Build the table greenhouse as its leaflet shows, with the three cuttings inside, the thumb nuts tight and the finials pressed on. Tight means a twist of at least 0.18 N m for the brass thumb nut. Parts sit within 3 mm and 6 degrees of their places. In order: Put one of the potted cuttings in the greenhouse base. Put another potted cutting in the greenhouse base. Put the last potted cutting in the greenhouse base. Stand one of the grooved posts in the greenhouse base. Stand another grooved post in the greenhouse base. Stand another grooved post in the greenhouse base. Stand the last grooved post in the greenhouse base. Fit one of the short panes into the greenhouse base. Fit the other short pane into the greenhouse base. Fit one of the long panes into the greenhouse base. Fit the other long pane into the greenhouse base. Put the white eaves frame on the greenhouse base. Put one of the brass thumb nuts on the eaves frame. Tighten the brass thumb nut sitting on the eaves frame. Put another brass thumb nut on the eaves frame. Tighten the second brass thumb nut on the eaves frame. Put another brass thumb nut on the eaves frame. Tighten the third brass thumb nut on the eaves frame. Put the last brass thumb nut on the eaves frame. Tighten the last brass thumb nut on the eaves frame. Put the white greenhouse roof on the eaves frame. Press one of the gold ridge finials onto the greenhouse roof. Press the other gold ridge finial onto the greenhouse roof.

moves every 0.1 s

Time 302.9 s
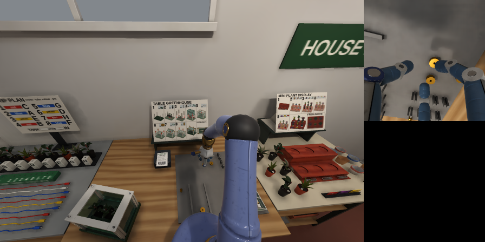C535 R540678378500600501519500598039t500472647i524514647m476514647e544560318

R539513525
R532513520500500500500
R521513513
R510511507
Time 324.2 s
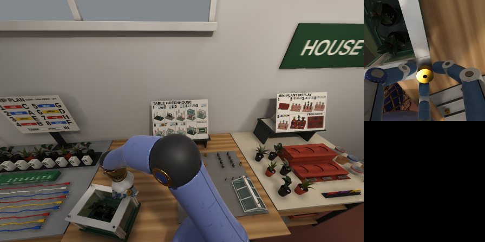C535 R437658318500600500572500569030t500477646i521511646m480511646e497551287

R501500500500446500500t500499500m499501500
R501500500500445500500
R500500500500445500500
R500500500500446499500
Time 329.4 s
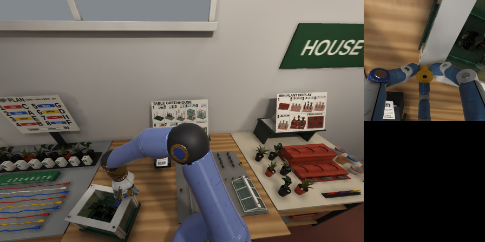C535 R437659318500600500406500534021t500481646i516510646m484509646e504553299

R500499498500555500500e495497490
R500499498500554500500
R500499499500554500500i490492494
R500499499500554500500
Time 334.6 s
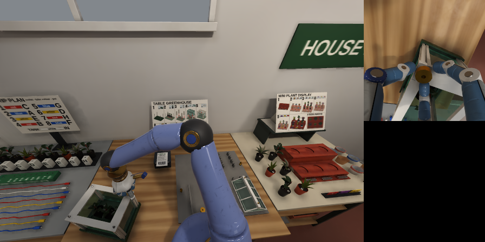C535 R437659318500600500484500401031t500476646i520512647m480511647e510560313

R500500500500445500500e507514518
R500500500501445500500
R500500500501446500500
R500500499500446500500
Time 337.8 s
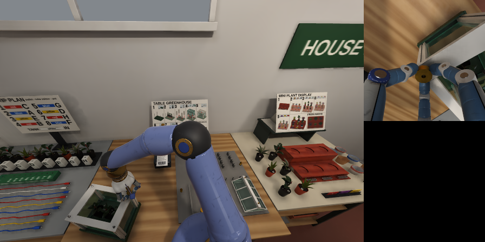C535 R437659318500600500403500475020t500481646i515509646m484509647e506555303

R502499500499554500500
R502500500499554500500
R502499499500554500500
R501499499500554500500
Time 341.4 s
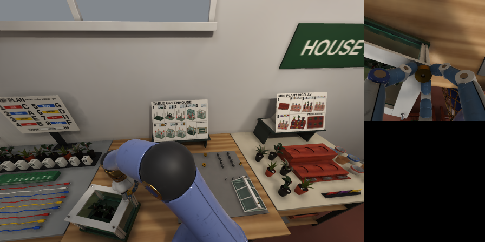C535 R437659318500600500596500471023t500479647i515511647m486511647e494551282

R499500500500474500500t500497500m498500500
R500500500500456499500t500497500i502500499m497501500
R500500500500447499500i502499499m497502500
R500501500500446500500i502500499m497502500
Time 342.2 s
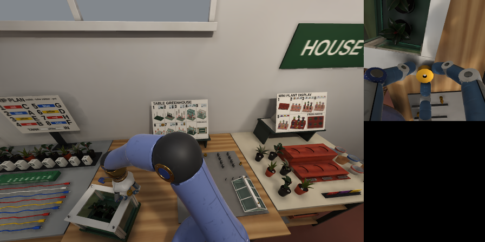C535 R437659318500600500540500592030t500476647i519511646m482513647e498551288

R500500500500446500500t500501500
R501500500500446500500i499500500
R501500500500446500500
R500500500500446500500
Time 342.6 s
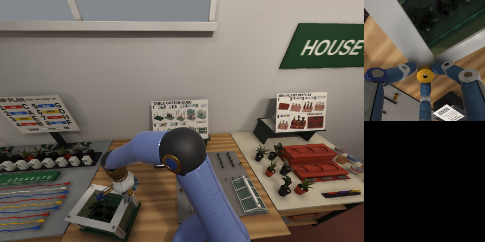C535 R437659318499600500461500592029t500477647i518512646m482513647e501551293

R500500500500446499500t500499500
R500500500500446499500
R500500500500446500500i501500500m499500500
R500500500500446500500i502501500e508504515
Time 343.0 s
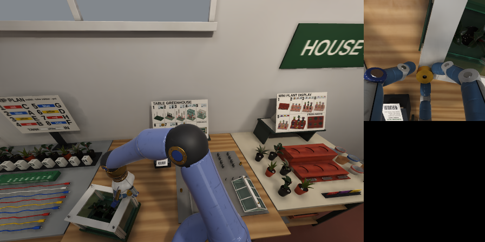C535 R437659318500600500410500544029t500476647i518511646m482513647e503553297

R500500500500446500500m498499500
R500500501500446500500
R500500500500446500500i501500500
R500500499500446500500
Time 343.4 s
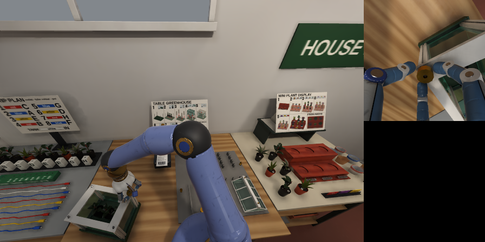C535 R437659318500600500410500456032t500476647i520512646m477509647e506555304

R500500499500446500500
R500500500500449500500m502502500
R500500500500468500500
hold
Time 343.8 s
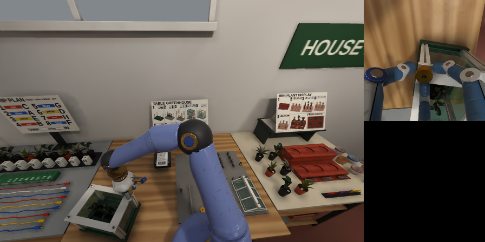C535 R437659318500600499450499413031t500476647i520512646m480512647e508558309

hold
hold
Rm499500500
hold
hold
R500501500
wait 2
R500501500500502500500t500505500i497498500m504498500
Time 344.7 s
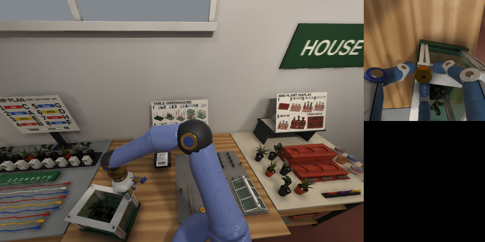C535 R437659318500600499450499413031t500476647i520512646m480512646e508558309

R500500500500504500500
R500500500500505500500t500505500i497498500
R501501500500509500500t500500499i496498500m504498500
R501501500500526500500t500500499m499500500
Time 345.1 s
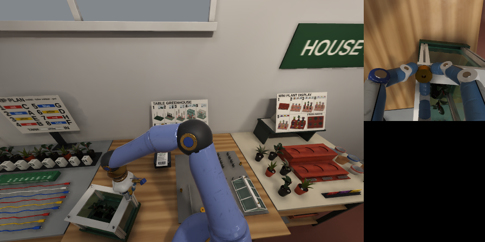C535 R437659318499600499443499418024t500479647i517510646m483511647e508557308

R501501500500544499500i496498500m499499500
R500501500500553499500t500504499i497499499m503496498
R500501501500555500500t500510496i489494494m512491494
R500501501500555500500t500516493i480491488m521486488
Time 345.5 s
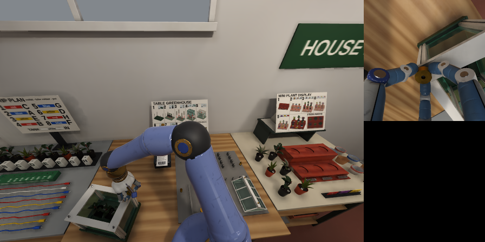C535 R437659318500600500403500476021t500481646i516506646m484512646e505554302

R500500501500555500500t500517492i477490486m522485486
R500500501500555500500m520484487e496497490
R501500500500554500500
R501500500500554500500i477492487
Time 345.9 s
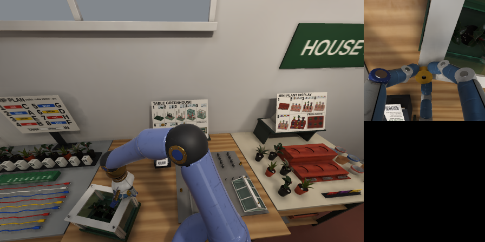C535 R437659318500600500411500546020t500482645i516505645m486512646e503553297

R501500500500554500500t500515492m518483487
R501500500500555501500i476494487m517481487
R501500500500555501500
R501500500500554500500i475495487m514480488
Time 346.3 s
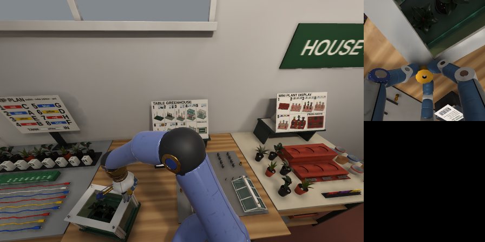C535 R437659318499600500482500598020t500482645i518504645m489515645e500552292

R500500500500552500500i474496486m513478488
R502499499500540500500i476499488m511475488
R503499499500526500500i477502490m509472488
R501499500500499500500t501515493i477505490m507469488
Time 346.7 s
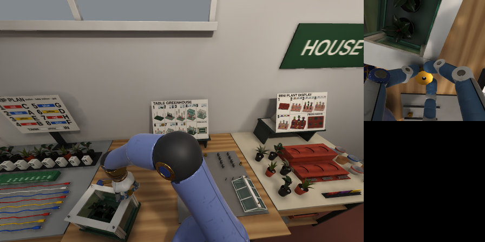C535 R436659318499600500541501591019t500483645i515499644m493518644e498551289

Rt501515493i476506490m506468488
hold
Rt501515492i477506490
hold
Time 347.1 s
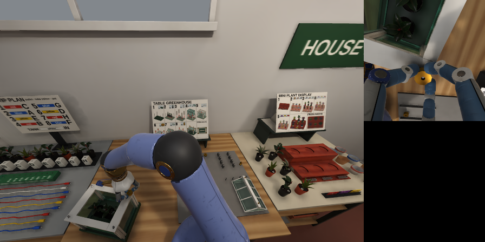C535 R436659319499600500532501595017t500482645i514500644m491517645e498551290

Rt501517491i477506490m509468486
R502500498500502500500t501519490i476506488m510467484
R502500498500506500500t501519490i475506488
R502500498500506500500t501519490
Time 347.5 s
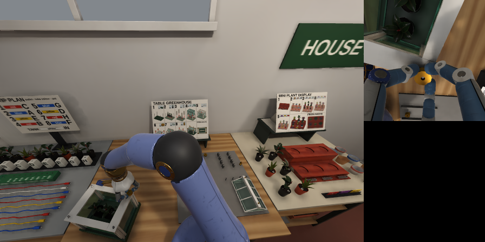C535 R436659319499600500536500593017t500482645i514502644m491517645e498551289

Rt501518490
Rt501518490i475506488
Rt501519490
Rt501517491i477502489m512470485
R502499498t501508497i490499496m508488495
Rt500499500i500499500m500500501
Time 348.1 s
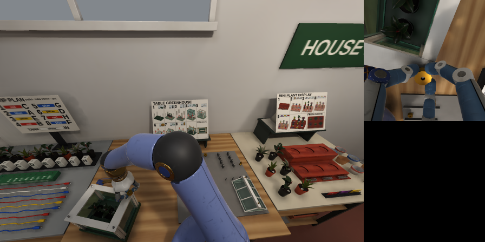C535 R436659319499600500538500592018t500482645i514501644m492517645e498551289

R502498498t500499500i501501500m499500500
Rt500498500i500502500m498500500
R502490500t500498499i500502499m497499499
R504478502t500496500i501503499m496500500
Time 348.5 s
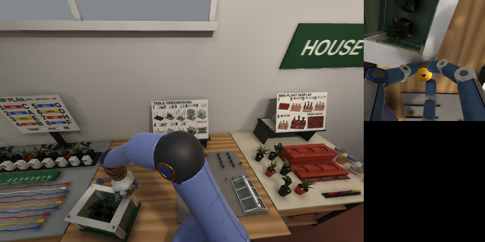C535 R437656319499600500538500592023t500479645i517503645m489518645e499551289

R515475511500499500500t500493500i507509500m489499500
R529482523500498499500t500494501i507509501m489498501
R539494531500498499500t500496501i506508502m490497501
R543505534500498500500m495497501
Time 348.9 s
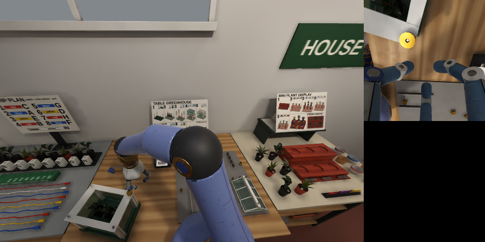C535 R449650329499600500536500593037t500473646i523512646m478516646e507547288

R544510534500497500500m497498501
R544512535500497499500
R543512535500498499500
R543512534500498499500i500501500
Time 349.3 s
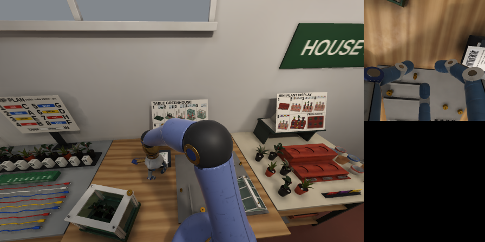C535 R468655344499600500533501595039t500473646i524513646m476514647e513547293

R544512534500498499500
R543511534501498500500
R543511535501498500500
R544512535500498499500
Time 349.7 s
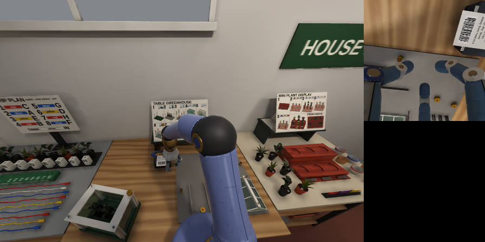C535 R487660359499600500530501596039t500472646i524514646m476514647e518549300

R543512534500498499500
R543512534501498499500
R544511534501498500500
R544511534501498500500
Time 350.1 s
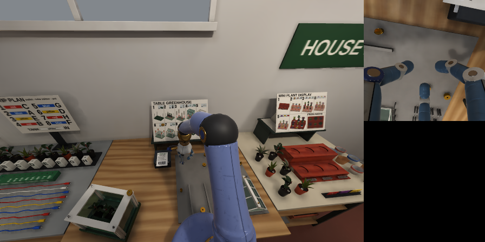C535 R506666374499600499526501596039t500473646i524514646m476514647e524554310

R543512534501498499500
R543512534501497499500
R543512534
R544512534500498500500
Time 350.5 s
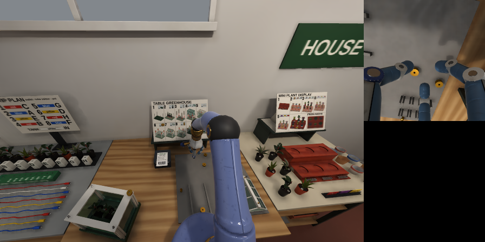C535 R524671389500600500523500597039t500473646i524514646m476514647e531562320

R543512534500498500500
R543512534501498500500
R540515532501498499500
R536519528501498499500
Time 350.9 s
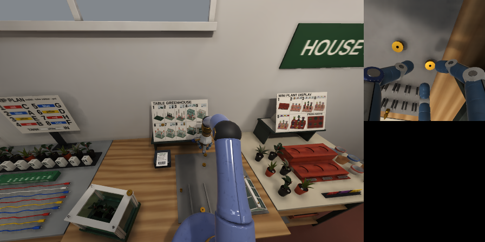C535 R542677403500600499520501598039t500473646i524514646m476514647e540574331

R525522520
R512522510
R503515503
R500506501501500500500
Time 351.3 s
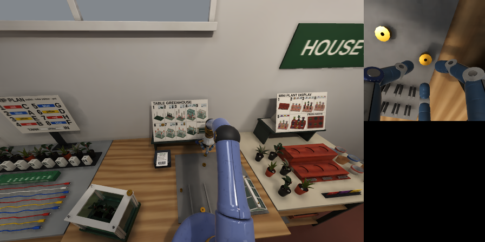C535 R547685407500600500519500598039t500473646i524514646m476514647e543583336

hold
hold
hold
hold
R499508500500496500500
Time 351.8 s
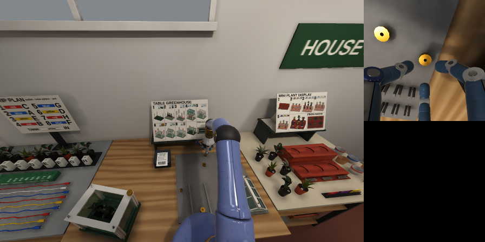C535 R547685407500600500519500598039t500473646i524514646m476514647e543583336

R498516500500492500500
R498522500500493500500
R499522500500495500500
R500519500
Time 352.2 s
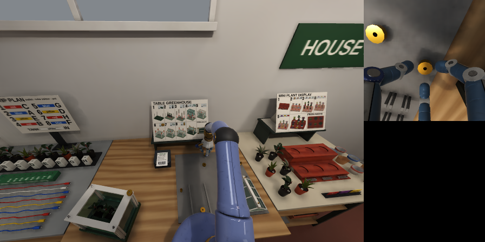C535 R547693407500600500509500600039t500473646i524514646m476514647e544588338

R500514500
R500508500
hold
hold
hold
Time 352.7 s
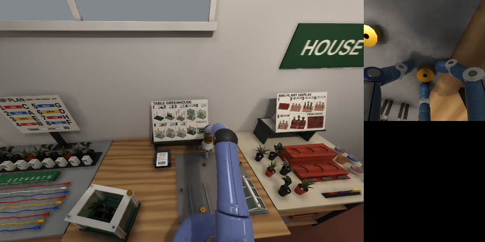C535 R547697407500600500509500600039t500473646i524514646m476514647e544590339

hold
Rt500504500i496498500m504497500
hold
Rt500504500m504497500
Rt500504500i496498500m504497500
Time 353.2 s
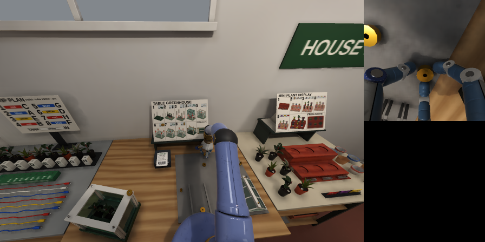C535 R547697407500600500509500600031t500477646i520512646m480512647e544590339

Rt500504500i496498500m504497500
Rt500504500i496498500m505498500
Rt500504500i496497500m505498500
Rt500504500i501500500m501500500
Rt500502499i497498498m504498498
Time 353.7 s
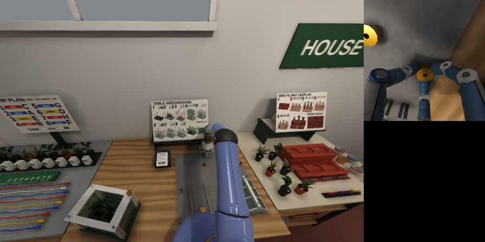C535 R547697407500600500509500600023t500481647i517510647m483510647e544590339

Rt500506497i490494495m510494495
Rt500511495i484491492m516490491
Rt500512494i483491491m517490490
hold
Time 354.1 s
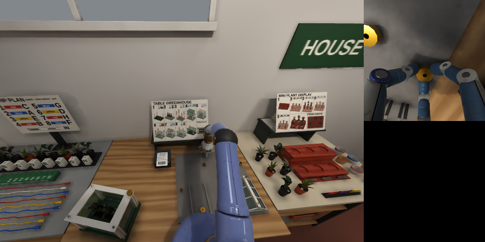C535 R547697407500600500509500600020t500482646i516509646m484508646e544590339

Rm516492491
hold
Ri485491492
hold
R496495497500497500500
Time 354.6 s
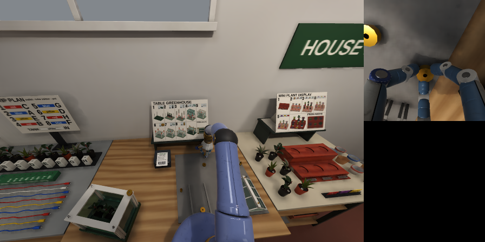C535 R547697407500600500509500600020t500482646i516510646m484508646e544590339

R491486491500491500500
R483480481500482500500
R473479471499473500500m516494492
R466480465499466499500
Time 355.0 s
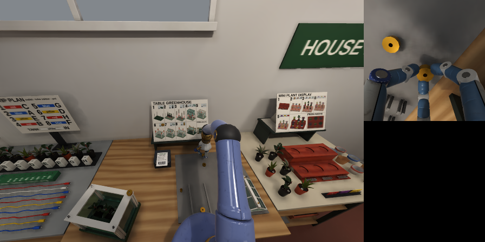C535 R539690399500600501483499599020t500483646i516510646m484507646e542579334

R464483462499463499500
R463485461499463500500e497472479
R463485461499463500500
R463485462499463500500
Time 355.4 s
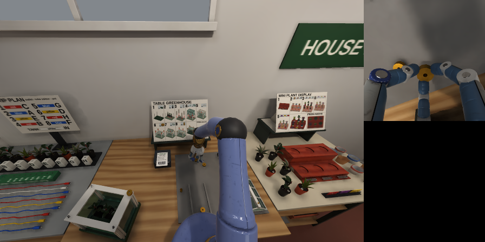C535 R524683383501600501434499575020t500483645i516510646m485508646e539566324

R462486461499462500500
R463486461499462500500i484490491m517495492
R463485461498463500500
R463485462498463500500
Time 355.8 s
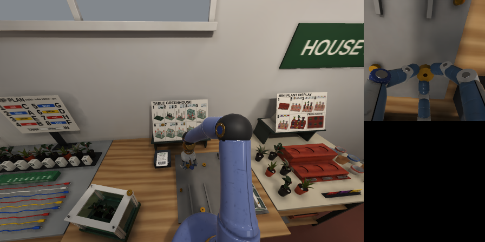C535 R508677366500600501404500529020t500483645i517509646m485508646e536557315

R463486462499463500500
R463486462499463500500
R463486461499463500500
R463486461499463500500
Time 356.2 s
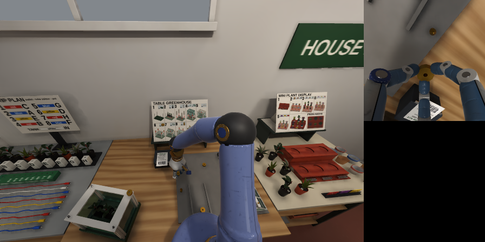C535 R492671350500600501404501474020t500483645i517509646m485508646e533551307

R462485462499463500500
R462485462499463500500
R463486462499463500500
R463486461499463500500
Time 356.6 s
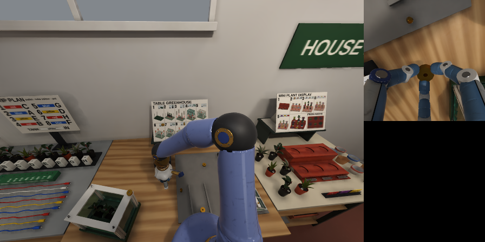C535 R478665335501600501427501431020t500483645i517509646m485508646e529548302

R463486461499463500500i483492491
R463486462499463500500
R463486462499463500500
R463486462499463500500e489506508
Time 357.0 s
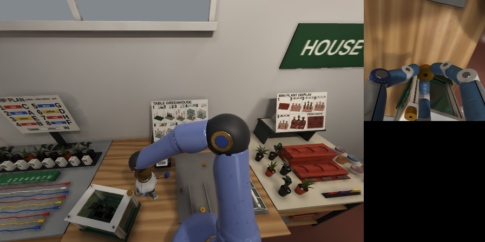C535 R462659318501600501475501403020t500483645i517510646m485508646e524548300

R463485462499463501500e486508510
R463486462499463501500
R463486461499464500500
R464486463499465500500
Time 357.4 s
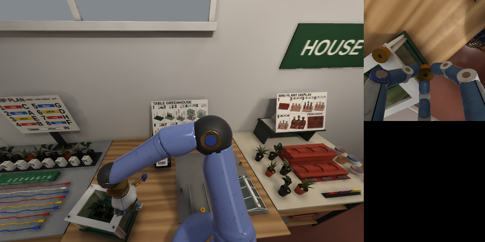C535 R444652299501600500537500407020t500483645i517510646m485508646e516552304

R467487466499467500500
R472489471499472501500
R479492478500479501500
R487495486500487501500
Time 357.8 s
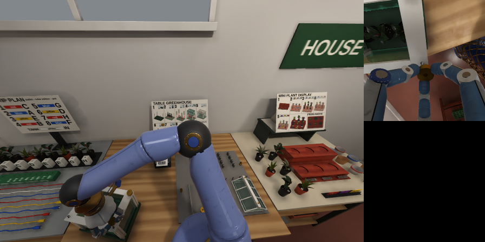C535 R432648287501600500572499431020t500483645i517510646m485508646e506557306

hold
hold
Rt501510496i482491491m516495493
R500500500500500500500
